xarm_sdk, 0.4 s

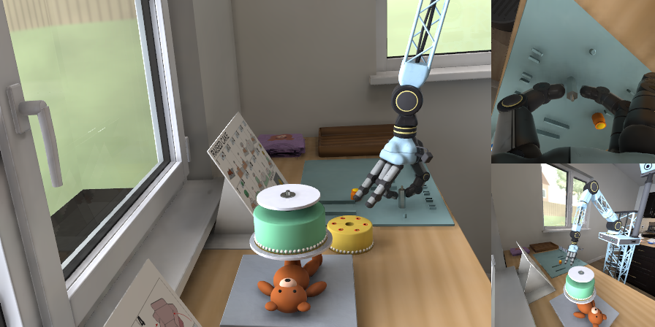R 589 84 821, 4 5 -100, 63 78 6, 25, tips 0 -26 158, 30 122 160, 0 22 160, -30 121 160. Camera 235 1447 1398, 51 -81 -31, -86 -51 -9
arm.set_servo_cartesian([589.2, 83.9, 821.1, 176.6, 0.0, 141.2])
arm.set_gripper_position(138)
arm.move_thumb(0.0, -25.9, 157.9)
arm.move_index(30.3, 121.9, 159.5)
arm.move_middle(0.0, 22.0, 159.8)
arm.move_ring(-30.3, 121.2, 160.2)

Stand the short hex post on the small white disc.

arm.set_servo_cartesian([589.4, 83.9, 821.4, 176.6, 0.1, 141.2])
arm.set_gripper_position(73)
arm.move_thumb(0.0, -19.5, 157.9)
arm.move_index(30.3, 124.9, 156.7)
arm.move_middle(0.0, 15.8, 160.2)
arm.move_ring(-30.3, 124.7, 156.5)
